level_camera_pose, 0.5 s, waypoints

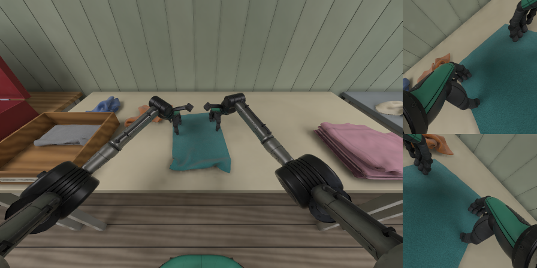R 69 455 552, -7 100 -1, -29 -1 96, 63, tips 15 8 124, 21 86 125, 4 86 125, -13 86 122, -28 88 109. L -120 455 525, 7 100 0, 2 0 -100, 62, tips 15 -8 124, 21 -86 125, 4 -85 125, -13 -86 122, -28 -88 109. Base. Head 0 35. Camera 474, 0 69 72, 100 0 0
R517614388493600499471499596063t500500500i500500500m500500500r500500500l500500500 L470614381507600500502500400062t500500500i500500500m500500500r500500500l500500500 B500500500 E500500

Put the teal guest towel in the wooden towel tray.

R517616388493600499471499596062t500501501 L470616381507600500502500400062m501499501r500500499l500499500
